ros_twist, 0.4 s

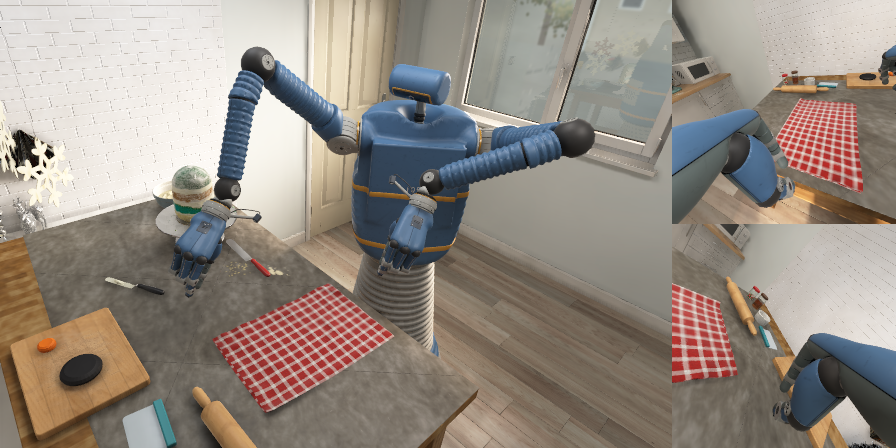R 662 -700 130, 17 -28 -94, 97 -11 21, 9, tips 26 50 198, 29 100 200, 11 70 120, -18 65 106. L 508 -121 150, -6 -34 -94, -99 11 2, 10, tips 26 -50 198, 29 -100 200, 11 -70 120, -18 -65 107. Camera 1650 -242 960, -86 -3 -50, -6 100 5

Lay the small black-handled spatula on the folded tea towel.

right_twist: {linear: {x: -0.043, y: -0.043, z: 0.026}, angular: {x: -0.10, y: 0.13, z: -0.15}}
right_gripper: {position: 0.010}
right_thumb: {thumb_x: 0.000, thumb_y: 0.000, thumb_z: 0.000}
right_index: {index_x: 0.000, index_y: 0.000, index_z: 0.000}
right_middle: {middle_x: 0.000, middle_y: 0.000, middle_z: 0.000}
right_ring: {ring_x: 0.000, ring_y: 0.000, ring_z: 0.000}
left_twist: {linear: {x: 0.080, y: 0.119, z: 0.076}, angular: {x: 0.11, y: -0.16, z: 0.11}}
left_gripper: {position: 0.010}
left_thumb: {thumb_x: 0.000, thumb_y: 0.000, thumb_z: 0.000}
left_index: {index_x: 0.000, index_y: 0.000, index_z: 0.000}
left_middle: {middle_x: 0.000, middle_y: 0.000, middle_z: 0.000}
left_ring: {ring_x: 0.000, ring_y: 0.000, ring_z: 0.000}
